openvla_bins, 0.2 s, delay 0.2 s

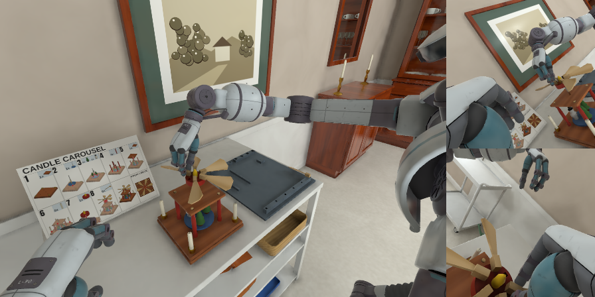R -131 71 739, -7 89 46, -49 37 -79, 0, tips 21 42 153, 24 70 155, 9 56 78. L -227 214 391, -5 52 85, 10 85 -51, 62, tips 22 -17 153, 30 -99 154, 6 -99 154. Camera 664, -2 -88 -47

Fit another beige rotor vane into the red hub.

128 128 128 128 128 128 5 128 127 128 128 129 128 128 128 128 128 128 128 128 128 128 132 128 128 128 128 128 128 128 128 128
